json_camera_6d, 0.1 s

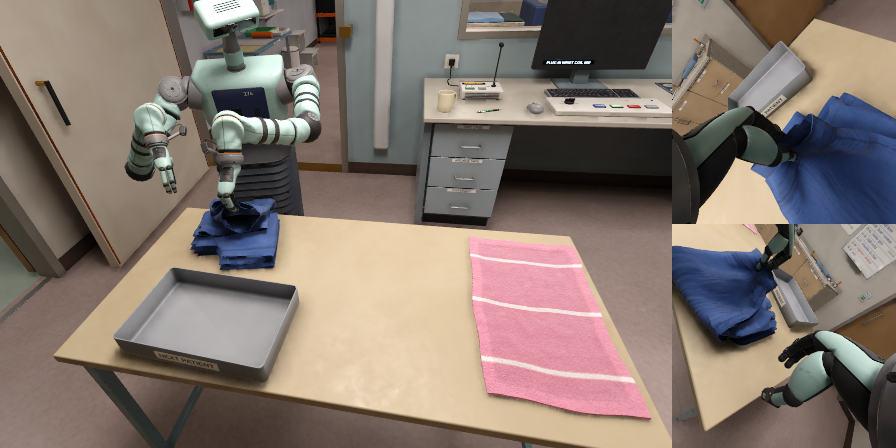R -483 -115 1073, 6 82 57, 31 53 -79, 42, tips 13 12 104, 17 67 105, 3 66 105. L -275 -45 966, 6 69 73, 5 -73 68, 0, tips 11 -33 105, 18 -43 106, 3 -42 106. Base. Camera 653, -5 -80 -60
{"right": {"position": [-0.483, -0.115, 1.073], "rotation": [0.948, -0.229, 0.223, 0.313, 0.529, -0.789], "gripper": 0.042, "thumb": [0.013, 0.012, 0.104], "index": [0.017, 0.067, 0.105], "middle": [0.003, 0.066, 0.105]}, "left": {"position": [-0.275, -0.045, 0.966], "rotation": [-0.997, 0.008, 0.078, 0.048, -0.728, 0.683], "gripper": 0.000, "thumb": [0.011, -0.033, 0.105], "index": [0.018, -0.043, 0.106], "middle": [0.003, -0.042, 0.106]}, "base": [0.000, 0.000, 0.000]}

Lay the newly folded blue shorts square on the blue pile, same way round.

{"right": {"position": [-0.483, -0.115, 1.073], "rotation": [0.948, -0.229, 0.223, 0.313, 0.529, -0.789], "gripper": 0.042, "thumb": [0.013, 0.012, 0.104], "index": [0.017, 0.067, 0.105], "middle": [0.003, 0.066, 0.105]}, "left": {"position": [-0.274, -0.032, 0.966], "rotation": [-0.997, 0.003, 0.076, 0.047, -0.758, 0.650], "gripper": 0.000, "thumb": [0.019, -0.076, 0.075], "index": [0.015, -0.014, 0.088], "middle": [0.005, -0.024, 0.095]}, "base": [0.000, 0.000, 0.000]}
